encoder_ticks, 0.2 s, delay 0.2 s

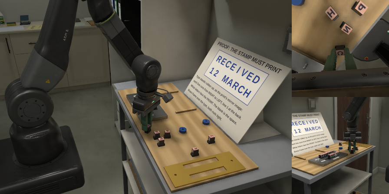R joints -7 35 112 0 33 64, 426 -23 34, 0 0 -100, -84 -54 0, 17. Torso joints 485. Base. Camera 108 -727 554, 36 81 -46, 91 -41 0
1973,2444,3321,2046,2428,2775,17,485,0,0,2048

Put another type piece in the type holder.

1955,2390,3304,2046,2500,2814,12,485,0,0,2048
